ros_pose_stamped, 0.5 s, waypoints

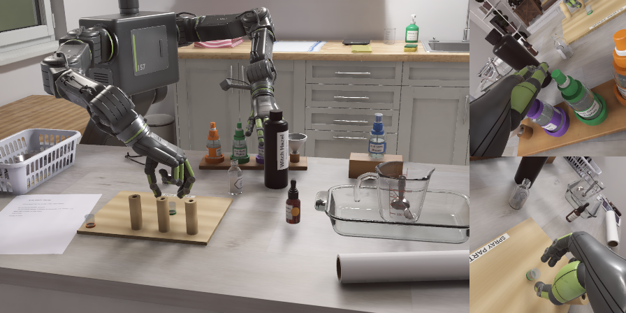R 593 -490 62, -1 0 -100, 79 62 -1, 33, tips 15 23 124, 24 71 125, 6 71 125, -10 40 66, -21 39 60. L 584 -102 52, 12 -12 -99, -62 77 -17, 30, tips 56 -104 74, 27 -143 97, 5 -154 100, -17 -145 97, -40 -122 85. Base. Camera 1344 -1300 512, -55 77 -32, 82 57 -3
right_pose: {position: {x: 0.5926, y: -0.4904, z: 0.0623}, orientation: {x: -0.437, y: -0.900, z: 0.003, w: 0.004}}
right_gripper: {position: 0.0329}
right_thumb: {thumb_x: 0.0150, thumb_y: 0.0229, thumb_z: 0.1244}
right_index: {index_x: 0.0238, index_y: 0.0707, index_z: 0.1255}
right_middle: {middle_x: 0.0063, middle_y: 0.0708, middle_z: 0.1250}
right_ring: {ring_x: -0.0100, ring_y: 0.0405, ring_z: 0.0658}
right_little: {little_x: -0.0215, little_y: 0.0387, little_z: 0.0598}
left_pose: {position: {x: 0.5836, y: -0.1023, z: 0.0521}, orientation: {x: -0.334, y: 0.939, z: -0.077, w: 0.035}}
left_gripper: {position: 0.0297}
left_thumb: {thumb_x: 0.0555, thumb_y: -0.1038, thumb_z: 0.0741}
left_index: {index_x: 0.0265, index_y: -0.1432, index_z: 0.0968}
left_middle: {middle_x: 0.0047, middle_y: -0.1538, middle_z: 0.1003}
left_ring: {ring_x: -0.0175, ring_y: -0.1446, ring_z: 0.0970}
left_little: {little_x: -0.0401, little_y: -0.1224, little_z: 0.0852}
base: {forward: 0.0000, left: 0.0000, turn_left: 0.000}

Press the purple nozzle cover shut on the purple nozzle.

right_pose: {position: {x: 0.5924, y: -0.4906, z: 0.0621}, orientation: {x: -0.437, y: -0.900, z: 0.003, w: 0.004}}
right_gripper: {position: 0.0330}
right_thumb: {thumb_x: 0.0147, thumb_y: 0.0222, thumb_z: 0.1244}
right_index: {index_x: 0.0238, index_y: 0.0710, index_z: 0.1256}
right_middle: {middle_x: 0.0066, middle_y: 0.0715, middle_z: 0.1251}
right_ring: {ring_x: -0.0100, ring_y: 0.0404, ring_z: 0.0654}
right_little: {little_x: -0.0210, little_y: 0.0391, little_z: 0.0595}
left_pose: {position: {x: 0.5836, y: -0.1023, z: 0.0661}, orientation: {x: -0.334, y: 0.939, z: -0.075, w: 0.034}}
left_gripper: {position: 0.0292}
left_thumb: {thumb_x: 0.0566, thumb_y: -0.1041, thumb_z: 0.0742}
left_middle: {middle_x: 0.0047, middle_y: -0.1528, middle_z: 0.1020}
left_ring: {ring_x: -0.0173, ring_y: -0.1442, ring_z: 0.0976}
base: {forward: 0.0005, left: 0.0002, turn_left: 0.000}
